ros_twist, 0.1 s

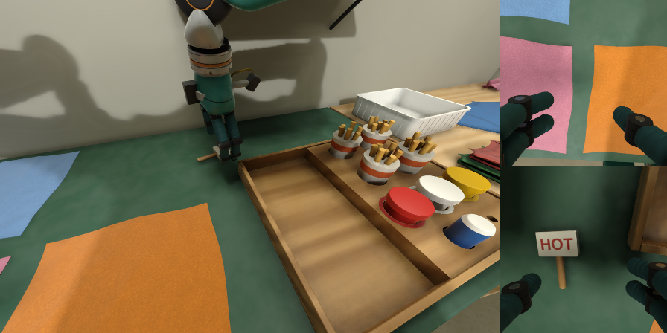R 513 -76 72, 20 0 -98, -97 -17 -19, 78, tips 0 -48 146, 12 47 147, -12 47 146. L 362 241 163, 0 0 -100, 1 -100 0, 54, tips 0 36 146, 12 -35 146, -12 -35 147. Base. Head -20 40. Camera 188 -29 272, 72 -26 -64, -34 -94 0

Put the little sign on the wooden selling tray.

right_twist: {linear: {x: 0.118, y: -0.014, z: -0.087}, angular: {x: -0.01, y: 0.06, z: 0.00}}
right_gripper: {position: 0.077}
right_thumb: {thumb_x: 0.000, thumb_y: 0.000, thumb_z: 0.000}
right_index: {index_x: 0.000, index_y: -0.010, index_z: 0.000}
right_middle: {middle_x: 0.000, middle_y: -0.016, middle_z: 0.000}
left_twist: {linear: {x: 0.000, y: 0.000, z: 0.000}, angular: {x: 0.00, y: 0.00, z: 0.00}}
left_gripper: {position: 0.054}
left_thumb: {thumb_x: 0.000, thumb_y: 0.000, thumb_z: 0.000}
left_index: {index_x: 0.000, index_y: 0.000, index_z: 0.000}
left_middle: {middle_x: 0.000, middle_y: 0.000, middle_z: 0.000}
cmd_vel: {linear: {x: 0.000, y: 0.000}, angular: {z: 0.00}}
head: {pan: 0.00, tilt: 0.00}
